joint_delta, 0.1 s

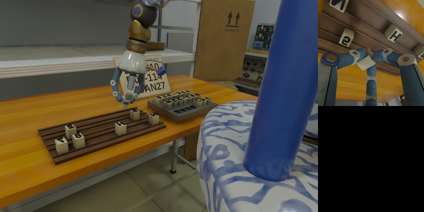R joints -22 40 34 110 -22 31 -64, 338 374 95, -5 19 -98, -65 74 18, 18, tips 0 -19 146, 11 6 143, -16 10 146. Torso joints 519. Base. Camera -266 293 315, 93 -3 -37, -2 -100 5

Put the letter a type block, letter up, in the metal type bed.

R531539528452556539504486t500504498i500500500m504493497 B500500500
